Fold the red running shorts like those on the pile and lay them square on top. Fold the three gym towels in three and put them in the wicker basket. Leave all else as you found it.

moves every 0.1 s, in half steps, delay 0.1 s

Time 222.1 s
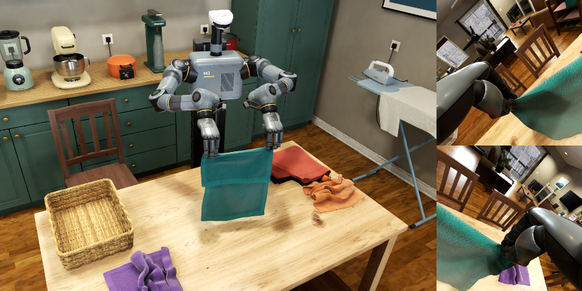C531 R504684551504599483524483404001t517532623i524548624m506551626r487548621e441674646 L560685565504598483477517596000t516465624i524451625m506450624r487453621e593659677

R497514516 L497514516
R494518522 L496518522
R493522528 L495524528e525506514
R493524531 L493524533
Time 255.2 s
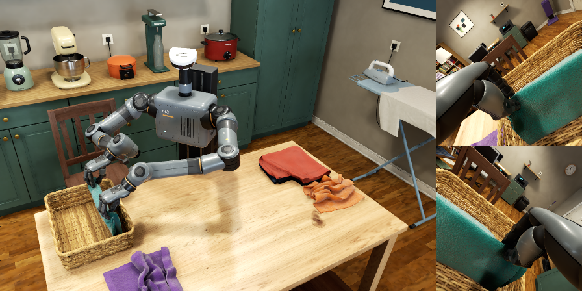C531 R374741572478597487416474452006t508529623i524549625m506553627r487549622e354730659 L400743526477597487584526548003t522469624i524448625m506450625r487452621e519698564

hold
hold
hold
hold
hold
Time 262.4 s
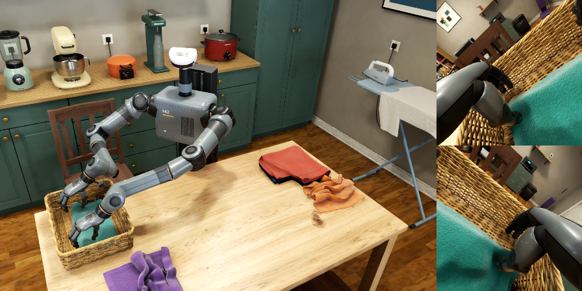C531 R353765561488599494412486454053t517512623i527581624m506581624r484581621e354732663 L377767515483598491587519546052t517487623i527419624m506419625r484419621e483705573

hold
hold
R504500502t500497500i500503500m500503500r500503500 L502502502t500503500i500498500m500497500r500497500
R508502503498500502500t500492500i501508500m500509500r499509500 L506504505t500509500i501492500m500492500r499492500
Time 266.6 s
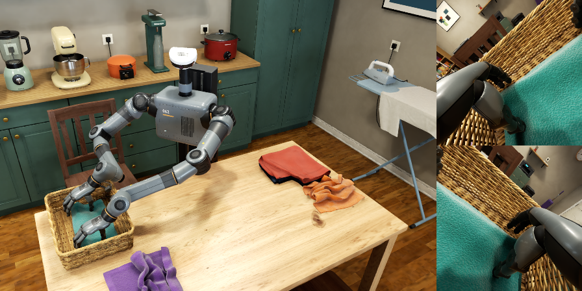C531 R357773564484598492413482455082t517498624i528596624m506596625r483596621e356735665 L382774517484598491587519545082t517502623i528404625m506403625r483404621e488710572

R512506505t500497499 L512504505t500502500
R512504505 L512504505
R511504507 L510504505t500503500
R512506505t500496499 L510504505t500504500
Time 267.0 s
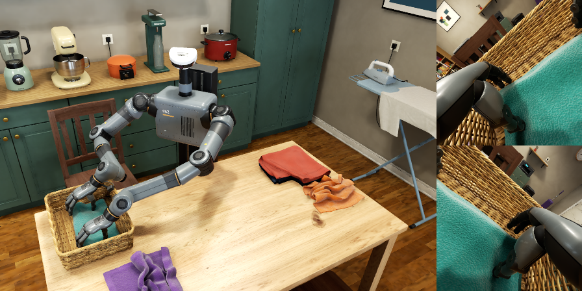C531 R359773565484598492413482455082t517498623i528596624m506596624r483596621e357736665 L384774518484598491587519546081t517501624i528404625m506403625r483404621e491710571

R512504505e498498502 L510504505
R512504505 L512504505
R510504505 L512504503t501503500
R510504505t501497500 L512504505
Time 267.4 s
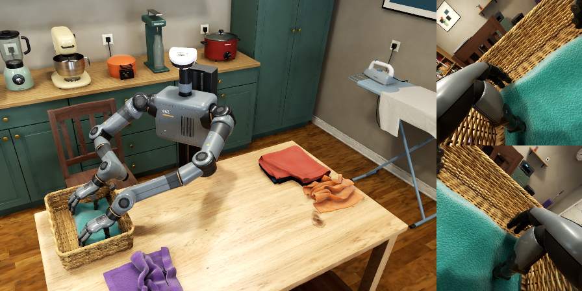C531 R361773566484598492413482455083t517497623i528596624m506596625r483596621e357736665 L386774519484598491587519545082t516503624i528404625m506403625r483404621e494710570

R510504505 L512504505
R508504503
Lt500503499
hold
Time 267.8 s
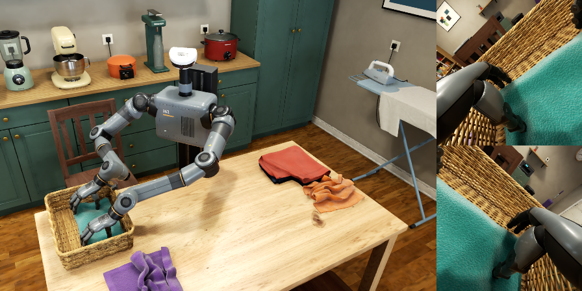C531 R363773567484598492413482455083t517496624i528596624m506596625r483596621e357736666 L387774520484598491587519546083t517503624i528404625m506403625r483404621e497711569

hold
R502492500t500505500i499493500m500494500r500495500 L502494500t500497499i499507500m500505500r500504500
R502480500500498500500t500511500i499487500m500489500r501489500 L502480500t500491500i499512500m500511500r501510500e507482493
R500464500t500512500i499487500m500488500r501488500 L502462500502500498500t500488500i499513500m500512500r501511500
R498448500500496498500t500512500i499487500m500488500r501488500 L502448500t500487500i499512500m500512500r501511499
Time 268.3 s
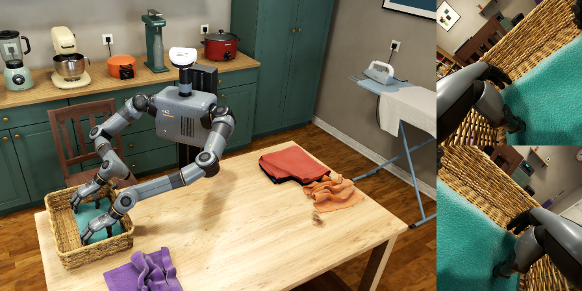C531 R363771567484598492413482454073t517501624i527590624m506591625r483591621e357736666 L388772520484598491587519546074t517500623i527411625m506409625r483408621e498709568

R502434498500492498500t500511500i499494500m500495500r501494500 L506430505502496496500t500489500i499505500m500507500r501510500
R504422498502490498500t500504500i500495500m500495500r500495500e483472490 L512418505502490496500t500491500i500505500m500505500r500505500
R511416495502488498500t500503500m500496500r500496500e483470486 L515412507503488494500t500497500m500504500r500504500
R513418493502486496500t500499500i500500501m500499500e488474483 L521414508503488494500t500497500
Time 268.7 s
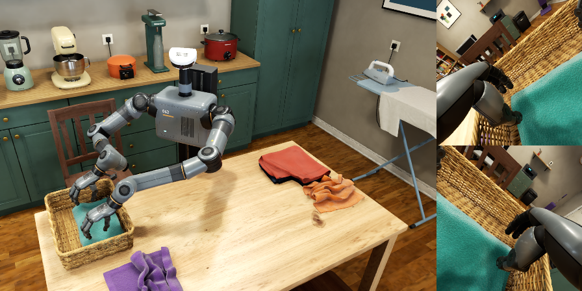C531 R363758566486599492415484449049t517514624i526578624m506581625r484580621e354732664 L389758521486599492586516549049t517486624i526421625m506420625r485421621e501701566

R517426492502486496500t500508499i500495500m500498500e492478481 L525424508505488494500t500494499i500504499m500503499
R519438492502486498500t500501500i500499500 L531436509505488494500t500499500i500501500m500501500
R523450490502484496500t500506499i500496499m500497499 L537448508505484494500i500499500
R529460491502484496500t500499500i500502500m500499500 L548458502505482494500
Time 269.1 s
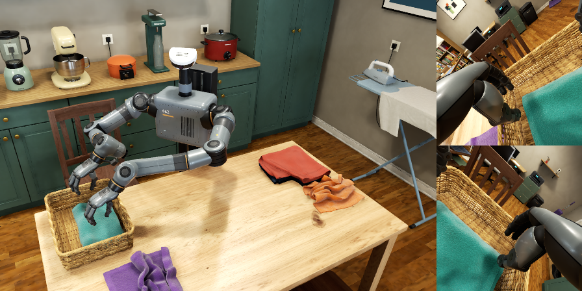C531 R366743565488599492420486442043t517517623i526575625m506578625r485577621e352727660 L393743522490599493582512556041t517482623i526425624m506423624r485422621e506692564

R535464489504484496500 L561464496505480494500e544472498
R541468486505482494500 L573470491507480495500e554474499
R548472484505482494500 L584474488507480495500e562478502
R552478485504482496500 L588480484507480495500e564478506
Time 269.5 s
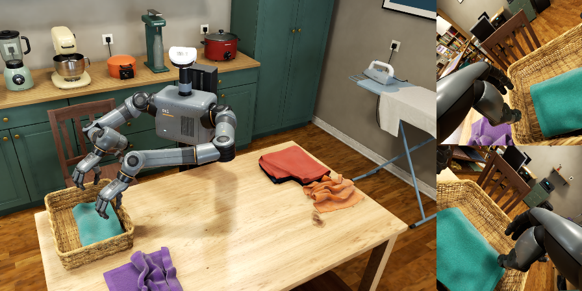C531 R374734563493600493429490431043t517517623i526576625m506577625r485577621e353724655 L407734522495600496573506568043t517483624i526423624m506423625r485423621e516686563

R552484483504482496500 L586484482505480494500
R550492483504482496500 L584490484505480494500
R550494481504484496500 L580494483504482496500
R552498481504484496500 L580500483502484498500
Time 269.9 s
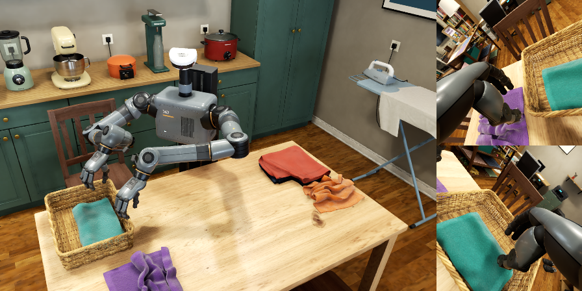C531 R385730559496600496439494421043t517517623i526576625m506576625r485577621e355724648 L426730518499600499562501579044t517483624i526423624m506423625r485423621e529683565

R554500479502484496500e517494469 L580502483500484498500
R554500479502484496500e517492469 L578500483500486498500
R548500480502488498500 L568500484500488500500
R540500482502490498500 L554500485500490500500
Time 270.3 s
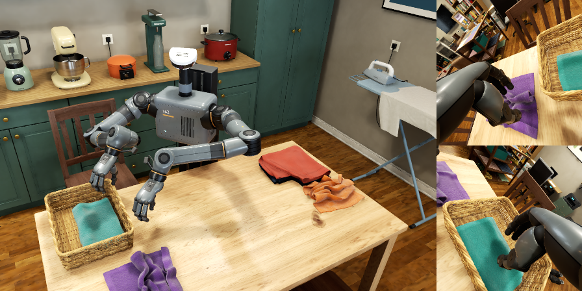C531 R396730555499600499448498415043t517517623i526577625m506577625r485577621e359723641 L443730515500600500552500585044t517483624i526423624m506423625r485423621e541682569

R530500485502492498500 L541500488500492500500
R521500490502494498500 L529500493500494500500
R510500497 L514500495
L504500498
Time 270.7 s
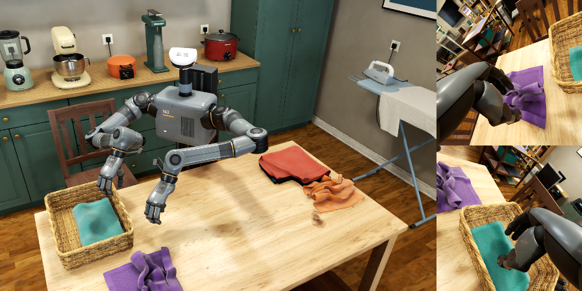C531 R404730552500600501454500411043t517517623i526577625m506576625r485577621e362723636 L452730512500600500546500589044t517483624i526423624m506423625r485423621e548681572

R500500500
hold
R502500498
R511498493498498500500 L502500496500498500500
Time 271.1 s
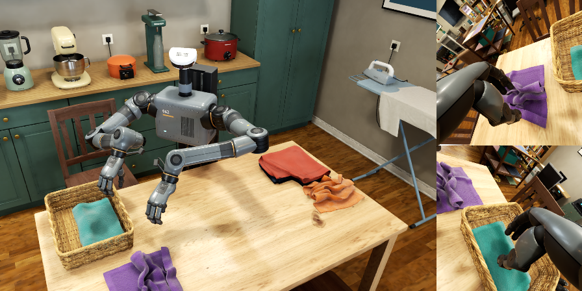C531 R404730551500600501454500411043t517517623i526577625m506576625r485577621e363723636 L453730512500600500546500589044t517483624i526423624m506423625r485423621e548681572

R521500488 L507500493
R534502479500498500500 L509502487500498500500
R547502470500496500500 L514504481500496500500
R558504463498494502500 L516508475500494500500
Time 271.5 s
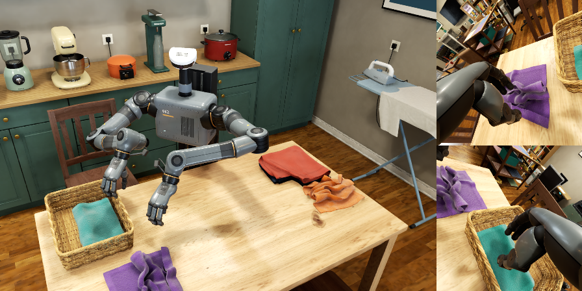C531 R409730548500600500455500411043t517517623i526577625m506577625r485577621e365722632 L454731510500600500545500589044t517483624i526423624m506423625r485423621e548682572

R564508458498494502500 L521510470498494500500e500500500
R566510456498494500500 L521514466498494502500e500500500
R566512456498494500500 L521514464498494502500
R562514458498494502500 L523520464498494500500
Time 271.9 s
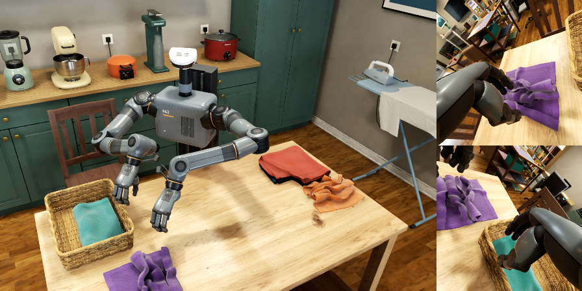C531 R423732539499600499459499409043t517517623i526577625m506576625r485577621e374720623 L459733503500600499541501591044t517483624i526423624m506423625r485423621e548682572

R558516459498494502500e539486469 L524522462498494500500
R554516459496494500500 L522522460498494502500
R550518458496494500500 L520522460498494502500
R548520460498494500500 L522526460
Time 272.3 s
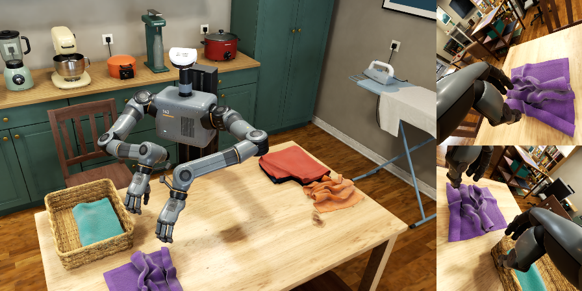C531 R435736530499600498463498407043t517517623i526577625m506576625r485577621e383718616 L464738495499600498537503593044t517483624i526423624m506423625r485423621e548684571

R544524460498496500500 L524526458498496500500
R542530462498496500500 L524530454498496500500
R542536464498496500500 L525536452498496500500
R540544464496496500500 L525544450498496500500
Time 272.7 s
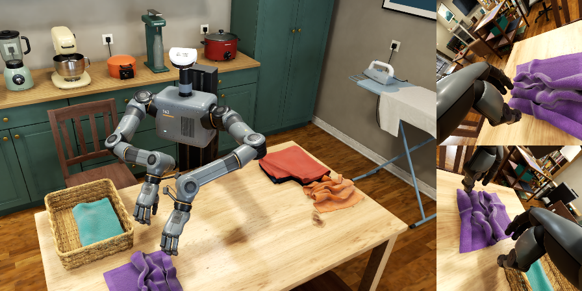C531 R445742521498600497466497406043t517517623i526577625m506576625r485577621e393716612 L469744485499600497534503594044t517483624i526423624m506423625r485423621e546687570

R536552463 L525548450
R533558465498498500500 L527552446498498502500
R531560467498496500500 L527554446498496502500e469522489
R527556470 L525550452e467522489
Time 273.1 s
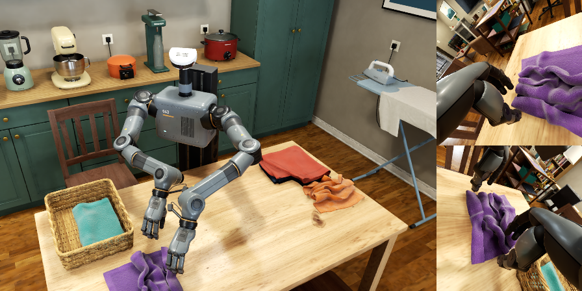C531 R452752514498600497468496405043t517517623i526577625m506576625r485577621e403717609 L473753475499600496532504595044t517483624i526423624m506423625r485423621e541693568

R518550478498498500500 L520540460498498500500
R513538485e524498496 L513532469498498500500
R509524489e514488495 L508520479
R503512494498500500500 L505510490
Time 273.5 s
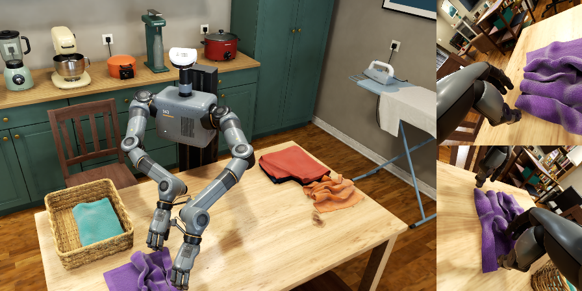C531 R457763508498600496470496405043t517517623i526577625m506576625r485577621e411717609 L478763466499600496530505595044t517483624i526423624m506423625r485423621e534698566

R500504498 L502502496
hold
hold
R502508500t500502500i500498500m500498500r500498500 L496510502500494500500t500497500i500502500m500502500r500503500
R502518500502500498500t500505500i500497500e504494496 L492520503502488500500t500496499
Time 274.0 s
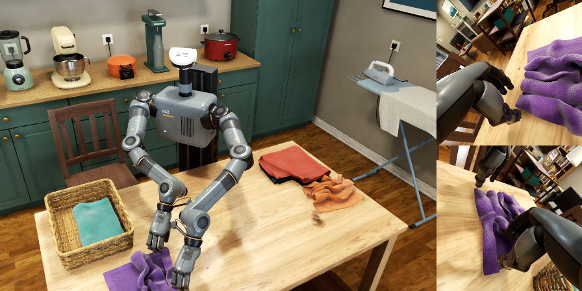C531 R457764508498600495470495405043t517517623i526577625m506576625r485577621e412716608 L478764465499600495530505595044t517483624i526423624m506423625r485423621e533699566

R502522498504500498500t500501500i500498500e508490497 L489528505502488498500t501487498i500506499m500504499
R500520496504500500500e512492499 L489526505502488498500t500498500i500501500m500501500
R502520498504500498500e512496499 L487528507502488500500t499503501
R502518498e510496499 L491524505502488500500t499506501
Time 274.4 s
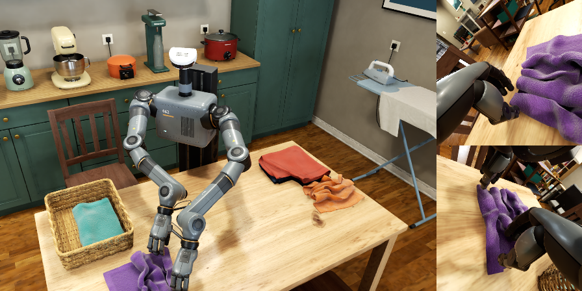C531 R458768507499600498470498405039t517519623i526574625m506575625r485575621e414715608 L476769466500600497522503597032t518475623i526427624m506427624r485425621e530701566

R500512500502500500500e506496499 L494514503
hold
hold
hold
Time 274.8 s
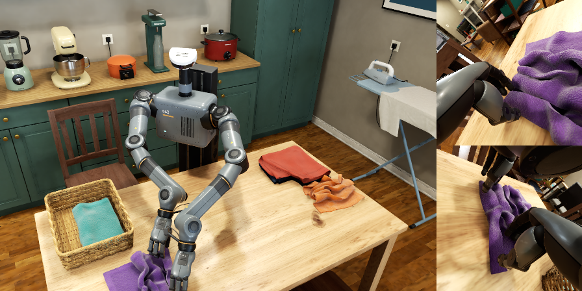C531 R458771507499600500470499405039t517518623i526574625m506575625r485575621e416714608 L475772466500600497517503599038t517481624i526426624m506426625r485425621e528703566

R500502500 L500504500
R500508500 L500512500
R500516500e502496498 L500518500
R500520500e502494498 L500520500500498500500
R498522500e504498500 L500522500
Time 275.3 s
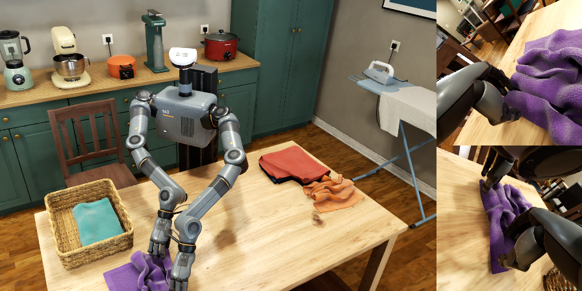C531 R458773507499600500470499405039t517518623i526574625m506575625r485575621e416714607 L475775466500600497517503599038t517481624i526426624m506426625r485425621e527704566

R500522500e508500503 L500522502
R500516500e504496502 L500518502
R502510500e504498502 L500514500
R500506500 L500510500
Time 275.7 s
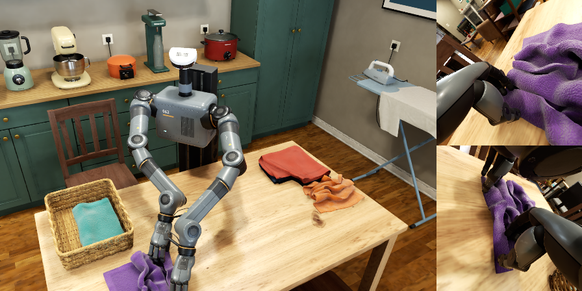C531 R458777507499600500470499405039t517518623i526574625m506575625r485575621e418713607 L475779466500600497516503599038t517481624i526426624m506426625r485426621e526706566

hold
Ri500501500
Lm500499500
Li500500501
hold
R500502498
R500504498t499500501 Lm500499501
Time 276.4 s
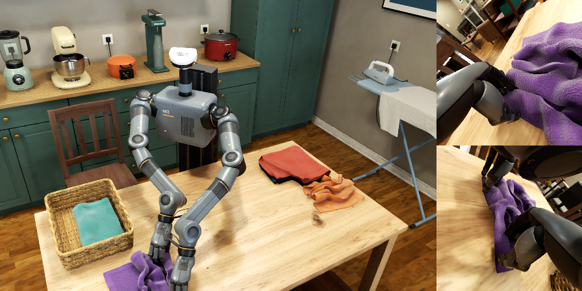C531 R458778507499600500470499405039t517519623i526575625m506575625r485575621e418713607 L475779466500600497516503599038t517481624i526426625m506426624r485426621e525707566

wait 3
Lt501499500
Rt500499500 Li500499499
R500508498e500496500 L500508500
R500510498e500496500
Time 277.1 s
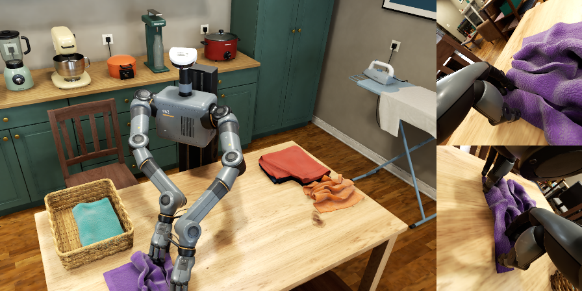C531 R458778507499600500470499405039t516519624i526575625m506575625r485575621e418713608 L475779466500600497516503599038t517481624i526426625m506426625r485426621e525707566

Rt501499499e500498502 Lm500498501
hold
R498508500500500500500
hold
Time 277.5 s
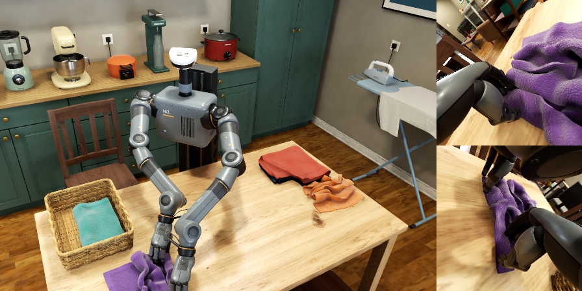C531 R458779507499600499470499405040t516518623i526574625m506575625r485575621e419712607 L475779466500600497516503599038t517480624i526426624m506426625r485425621e525707566

Lt499500500
Rt501504500i500496500m500495500r500495500 Lt500495500i500503501m500505500r500505500
hold
Rt500504501i500495500m500495500r500495500 Li500504500m500505500r500505500
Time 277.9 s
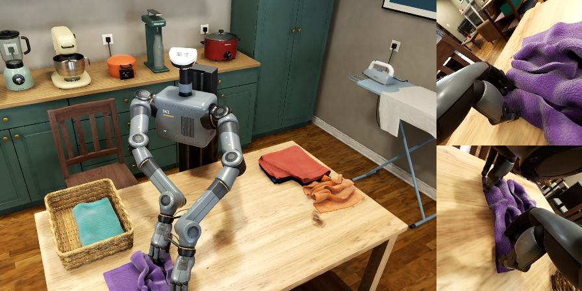C531 R458779507500600499470499405037t517519623i526574625m506572625r485573621e418713607 L475779466500600497516503599035t517478624i526427625m506428625r485428621e525707566

Rt500504501i500495500m500495500r500495500 Lt500496500i499506500m500505500r500505500
R500508500i500495500m500495500r500495500 Lt500496500i499506500m500505500r500505500
Rt500506500i500495500m500495500r500495500 Lt500496500m500505500r500505500
Rt500507500i500495500m500495500r500495500 Lt500496500i499506500m500505500r500505500
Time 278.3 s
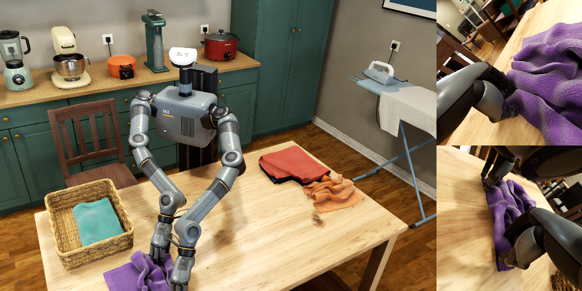C531 R458779507500600499470499405029t516522624i526569625m506566625r486567621e418713607 L475779466500600497516503599024t517474624i525432625m506434625r486434621e525707566

Rt501507500i499495500m500495500r500495500 Lt500496500i499506500m500505500r500505500
Rt501507500i499494500m500495500r500495500 Lt500495500i499507500m500505500r500505500
Rt501507499i499494500m500495500r500494500 Lt500495500i499507499m500505500r500506500
Rt500508499i499493499m500495500r500494500 Lt499494500i499508499m500505500r501506500
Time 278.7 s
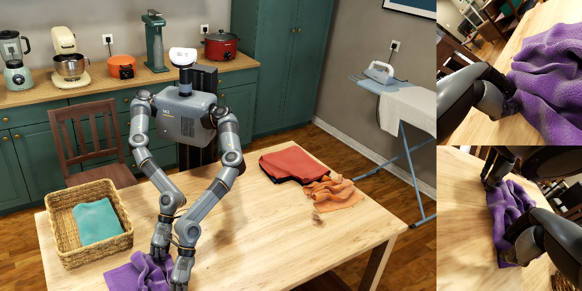C531 R458778507500600499470499405018t516528624i525564625m506560625r486561621e418712607 L475779466500600497516503599015t517470624i525438625m506439625r486439621e525707566

Rt500507499i499493499m500495500r501494500 Lt499494499i499507499m500505500r501506500
Rt500506500i499493500m500495500r501494500 Lt499493500i499506500m500505500r501506499
Rt501506500m500494500r501494500 Lt500497499i499507499m500506499r501507499
Rt501501499i499493499m500494499r501494500 Li499508499m500506499r501507499
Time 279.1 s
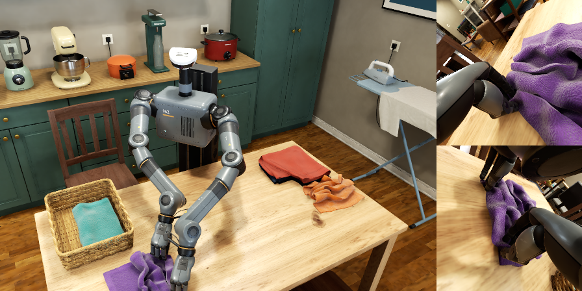C531 R458778507500600499470499405008t516532624i524558626m506554625r487553621e418713607 L475779466500600497516503599008t517468625i524444626m506443625r487445622e525707566

Ri499491498m500493499 Li500504499m500506500r501506499
Ri499491498 Li500502499m500506500
Rt501511498i500494498m500498499 Lt500487497i499507498m500503498
Rt502525493i499489495m500496497 Lt502473492i499513495m500506496
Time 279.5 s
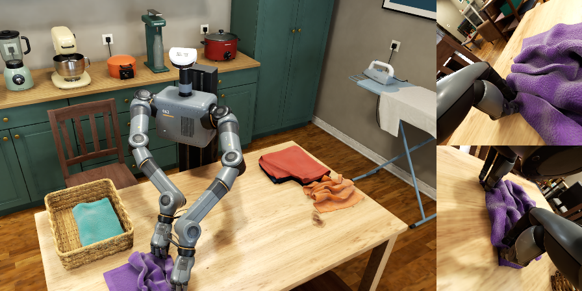C531 R458778507500600499470499405005t517530624i524553625m506549625r487548621e418712607 L475779466500600497516503599007t517472625i524449625m506447626r487450621e525707566

Rt504535486i499483491m500492494 Lt504462484i498519491m500509494
Rt505537484i498481491m500490494 Lt504461482i498521490m500511494
Rm500489494
hold
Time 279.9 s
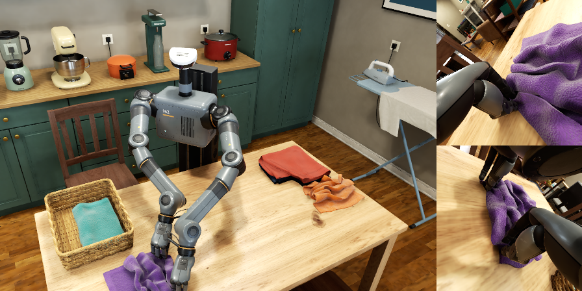C531 R458779507500600499470499405001t516535624i524553625m506552625r487548621e418713607 L475779466500600497516503599003t517467624i524449625m506447625r487451621e525707566

Rt505535483i498479490m500487493
Lt504463483
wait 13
R500502498 L502504500
R500494498500500500500e492488497 L504496500
R500482500498500500500e481476492 L504486500
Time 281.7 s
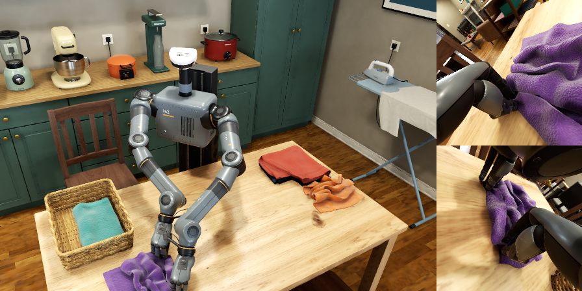C531 R458778507500600499470499405001t516535624i524553625m506552626r487548621e418712607 L475779467500600497516503599002t517467624i524449625m506447625r487451621e525707566

R500470502e477466490 L504474500
R500460504498500502500t505535483e477460490 L506462505i498522489
R500452504496500502500e475464492 L508454505498500500500m500511494
R502452504e476472496 L508450505
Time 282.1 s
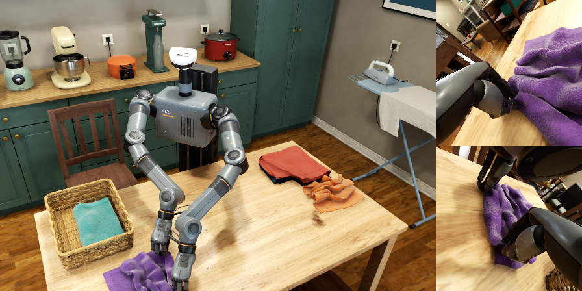C531 R458773508499600498470498405001t516535624i524553625m506552626r487548621e414706605 L476774467500600497516503599001t517465624i524449625m506447625r487451621e528704566

R501452506e478476498 L508450505498502500500
R499454506498500500500e478472496 L509452507498502500500
R497452506e478472498 L511454509498502502500
R499454508 L511454511498502502500
